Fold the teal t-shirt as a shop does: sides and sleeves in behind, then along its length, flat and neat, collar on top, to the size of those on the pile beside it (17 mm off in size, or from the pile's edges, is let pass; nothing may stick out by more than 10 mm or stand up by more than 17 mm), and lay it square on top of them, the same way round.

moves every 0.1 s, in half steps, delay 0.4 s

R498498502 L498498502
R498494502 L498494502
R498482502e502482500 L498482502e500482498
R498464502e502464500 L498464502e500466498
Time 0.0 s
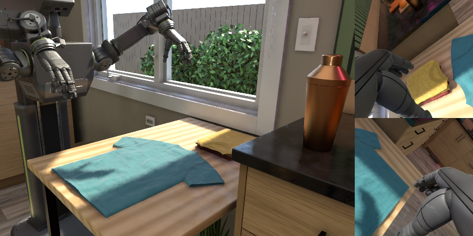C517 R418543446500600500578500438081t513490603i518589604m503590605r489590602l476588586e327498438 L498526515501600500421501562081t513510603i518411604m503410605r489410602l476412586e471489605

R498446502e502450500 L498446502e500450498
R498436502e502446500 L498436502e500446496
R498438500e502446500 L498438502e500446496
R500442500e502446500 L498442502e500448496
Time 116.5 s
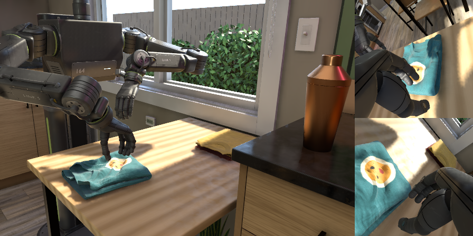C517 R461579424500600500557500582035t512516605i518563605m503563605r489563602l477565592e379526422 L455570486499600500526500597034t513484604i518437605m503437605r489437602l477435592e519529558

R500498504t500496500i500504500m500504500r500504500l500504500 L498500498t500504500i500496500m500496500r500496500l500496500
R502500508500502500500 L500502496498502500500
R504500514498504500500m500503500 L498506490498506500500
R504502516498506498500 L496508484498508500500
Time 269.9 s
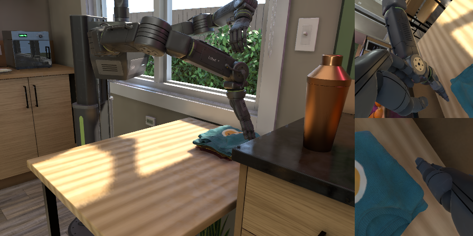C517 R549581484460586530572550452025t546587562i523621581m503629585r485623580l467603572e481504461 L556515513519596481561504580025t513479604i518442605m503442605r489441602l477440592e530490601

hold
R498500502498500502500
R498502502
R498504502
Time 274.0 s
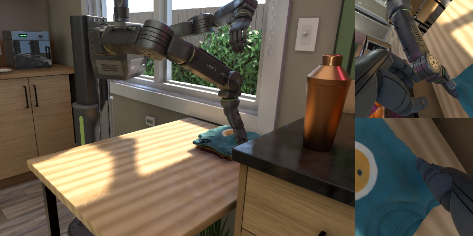C517 R545589488459586529571550450025t546587562i523621581m503629585r485623580l467603572e482506461 L556515513519596481561504580025t513479604i518442605m503442605r489441602l477440592e530490601

R510490488
R510488488
R510486490
R508486492
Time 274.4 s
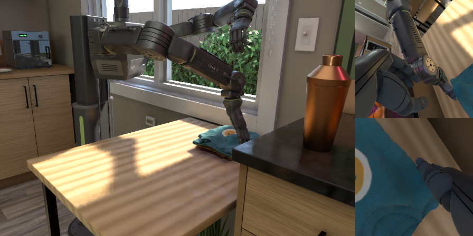C517 R547589486459586529571550450025t546587562i523621581m503629585r485623580l467603572e482507462 L557515513519596481561504580025t513479604i518442605m503442605r489441602l477440592e530490601

R506486494
hold
R502492498
hold
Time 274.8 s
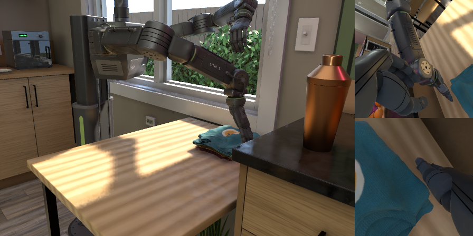C517 R549587484459586529571550450025t546587562i523621581m503629585r485623580l467603572e483507462 L556515513519596481561504580025t513479604i518442605m503442605r489441602l477440592e530490601

hold
hold
R498496504
R498492504
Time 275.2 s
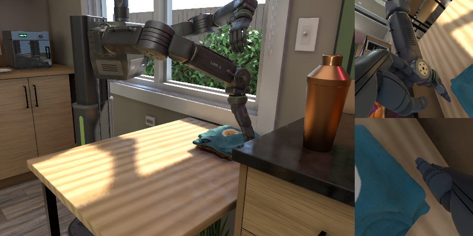C517 R550585482459586529571550450025t546587562i523621581m503629585r485623580l467603572e483506462 L556515513519596481561504580025t513479604i518442605m503442605r489441602l477440592e530490601

R496488502
R496482502498498498500
R494478502498494498500
R492474504498492498500e496482498
R490470508498492498500
R490468510498492498500
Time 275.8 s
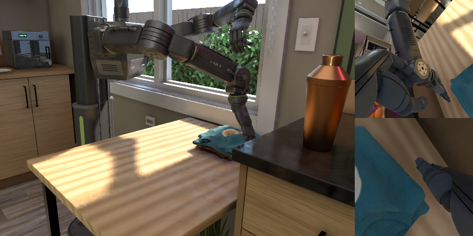C517 R550585483459586529571550450025t546587562i523621581m503629585r485623580l467603572e483506462 L557515513519596481561504580025t513479604i518442605m503442605r489441602l477440592e530490601

R488466516498492498500
R486466520498490498500
R484468526498490496500
R482470532500488496500
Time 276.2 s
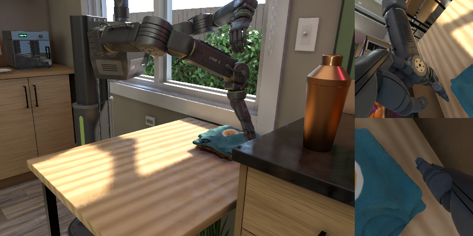C517 R549581483459587527573549452025t546587562i523621581m503629585r485623580l467603572e481503461 L556515513519596481561504580025t513479604i518442605m503442605r489441602l477440592e530490601

R478472538500488496500
R476476544498488498500
R476480550498490498500
R476484552498490498500e504482508
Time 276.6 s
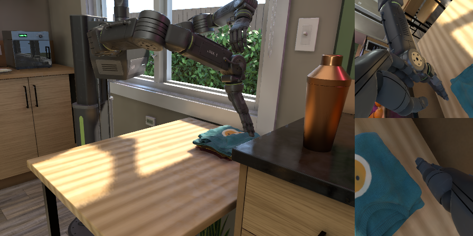C517 R547575486459588523577547456025t546587562i523621581m503629585r485623580l467603572e479499460 L557515513519596481561504580025t513479604i518442605m503442605r489441602l477440592e530490601

R476486554498490498500
R474490554498490498500
R474492552500492498500
R478494548500492498500
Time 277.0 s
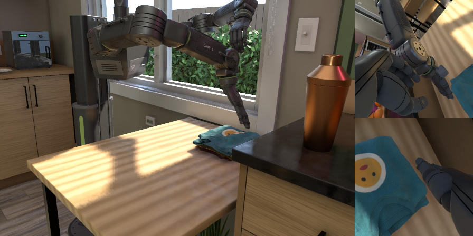C517 R543571492460589520580545461025t546587562i523621581m503629585r485623580l467603572e478497459 L556515513519596481561504580025t513479604i518442605m503442605r489441602l477440592e530490601

R482496542
R484498536500496500500
R486500528500496500500
R490500520
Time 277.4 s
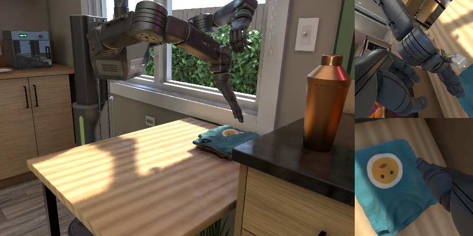C517 R539570501460590516583543465025t546587562i523621581m503629585r485623580l467603572e478494460 L557515513519596481561504580025t513479604i518442605m503442605r489441602l477440592e530490601

hold
hold
hold
R498498504500500498500
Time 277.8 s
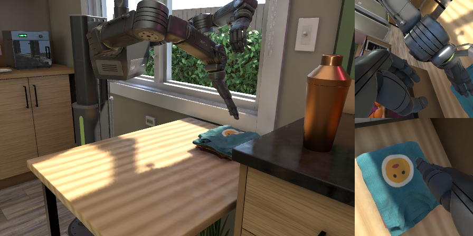C517 R536569507460590515585543468025t546587562i523621581m503629585r485623580l467603572e479493461 L557515513519596481561504580025t513479604i518442605m503442605r489441602l477440592e530490601

R496498504
R494500506498500494500
R492500508498498492500
R488502510496498490500
R486502510496498488500
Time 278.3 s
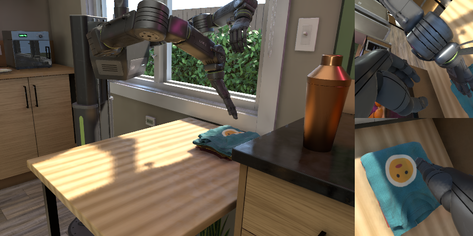C517 R536569508460591515585542468025t546587562i523621581m503629585r485623580l467603572e479493462 L556515513519596481561504580025t513479604i518442605m503442605r489441602l477440592e530490601

R482504512494498486500
R480504512494496484500e494494496
R478506516494496482500e494494496
R478508516494496478500e494500494
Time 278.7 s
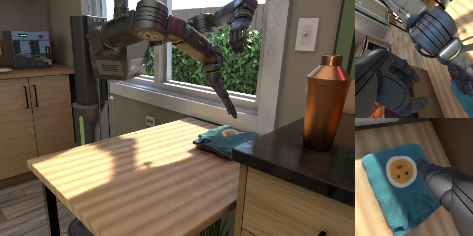C517 R535570509464592514587538469025t546587562i523621581m503629585r485623580l467603572e479493461 L556515513519596481561504580025t513479604i518442605m503442605r489441602l477440592e530490601

R474512518494496478500e494506492
R474512518494496476500e498510496
R472516518494496474500
R470518518492496474500
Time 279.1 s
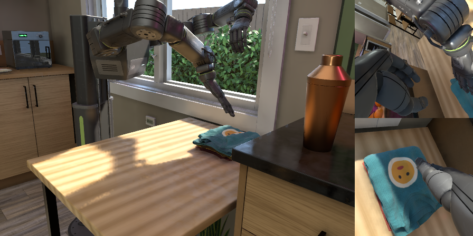C517 R532571511473596510591529469025t546587562i523621581m503629585r485623580l467603572e477492460 L556515513519596481561504580025t513479604i518442605m503442605r489441602l477440592e530490601

R468520518492496472500
R468522518492496472500
R468524516492494472500
R468526516492494472500
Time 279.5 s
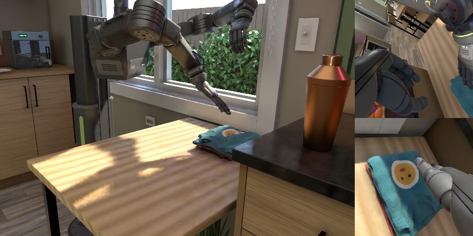C517 R529573513487599506594514470025t546587562i523621581m503629585r485623580l467603572e477493459 L556515513519596481561504580025t513479604i518442605m503442605r489441602l477440592e530490601

R468528516492494472500e516544508
R466530520492494472500e530530520
R468530520494496474500e572466572
R476522512496496480500e576440588
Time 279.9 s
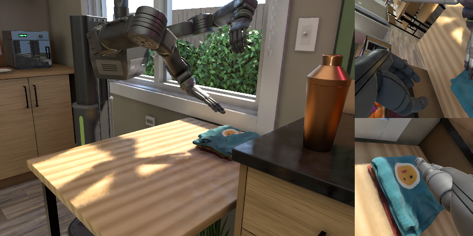C517 R524577516503600501596497473025t546587562i523621581m503629585r485623580l467603572e477499459 L556515513519596481561504580025t513479604i518442605m503442605r489441602l477440592e530490601

R488510502e554440570
Re520472530
R498500498498500500500
hold
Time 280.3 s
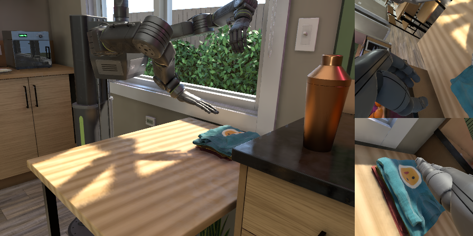C517 R519582518520598497595480476025t546587562i523621581m503629585r485624580l467603572e483503463 L556515512519596481561504580025t513479604i518442605m503442605r489441602l477440592e530490601

hold
R502500498
R506500492
R514500480500502500500e482502480
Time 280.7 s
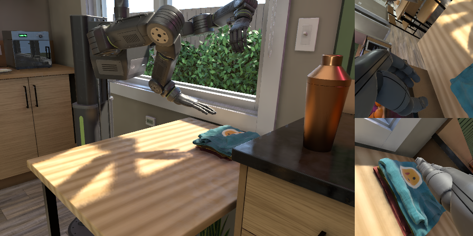C517 R518584519525597496594475478025t546587562i523621581m503629585r485624580l467603572e489496471 L557515513519596481561504580025t513479604i518442605m503442605r489441602l477440592e530490601

R522500470500504500500e476500472
R530502460500506500500e470504466
R536502450498508500500e464508460
R542504444498510500500e454522450
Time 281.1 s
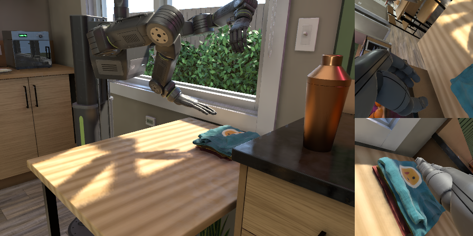C517 R518584518525597496594475478025t546587562i523621581m503629585r485623580l467603572e489496471 L557515513519596481561504580025t513479604i518442605m503442605r489441602l477440592e530490601

R544506440500512500500e448532446
R546508436500512500500e448538450
R548508436500512500500e454544460
R548510438498512500500e460544466
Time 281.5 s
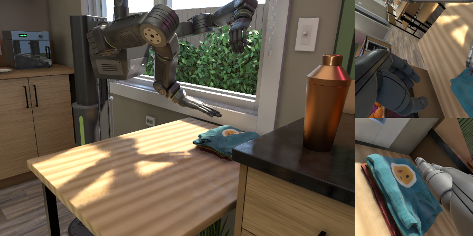C517 R523584511524597495594475475025t546587562i523621581m503629585r485623580l467603572e484496465 L556515513519596481561504580025t513479604i518442605m503442605r489441602l477440592e530490601

R544512444498514500500e468548474
R540514450498514498500e478546482
R536518456500514498500e486542492
R532518464500512500500e492540496
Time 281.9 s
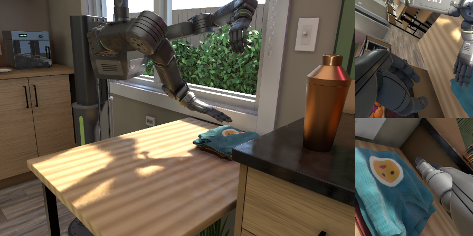C517 R532586501523597493592476469025t546587562i523621581m503629585r485624580l467603572e476502457 L556515513519596481561504580025t513479604i518442605m503442605r489441602l477440592e530490601

R528518472498512500500e498538500
R522518480498512500500e504532504
R516518486498512498500
R512516494500510500500
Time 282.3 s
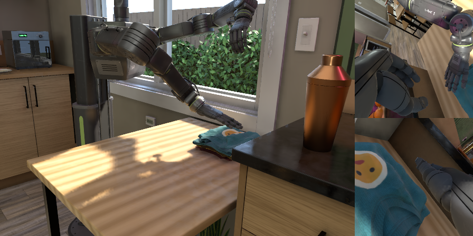C517 R539589491522597491589476461025t546587562i523621581m503629585r485623580l467603572e471510453 L556515513519596481560504580025t513479604i518442605m503442605r489441602l477440592e530490601

R508516498500508500500
R506512500500508500500
R504512502
R502508504498504500500
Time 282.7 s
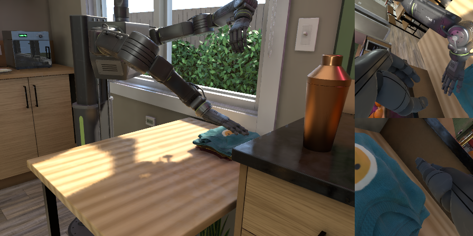C517 R544592486521597489586476455025t546587562i523621581m503629585r485624580l467603572e471515453 L556515513519596481561504580025t513479604i518442605m503442605r489441602l477440592e530490601

hold
R500500502500502500500
hold
hold
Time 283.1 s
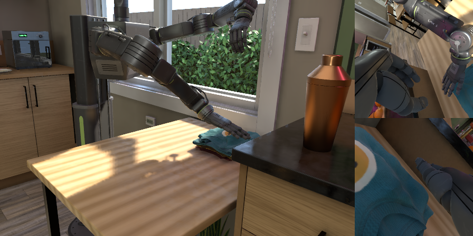C517 R545595486520597488584476451025t546587562i523621581m503629585r485623580l467603572e473517455 L556515513519596481561504580025t513479604i518442605m503442605r489441602l477440592e530490601

hold
R498500502
R496500502500500498500
R496504502
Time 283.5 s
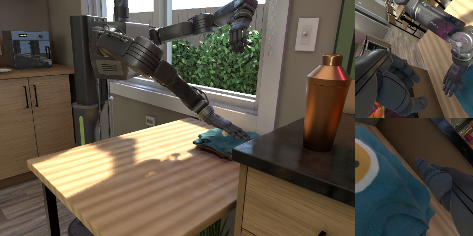C517 R546596486520597488583476450025t546587562i523621581m503629585r485623580l467603572e474518456 L556515513519596481561504580025t513479604i518442605m503442605r489441602l477440592e530490601

R496506504
R496510504
R496510504
R496512504
R496512506
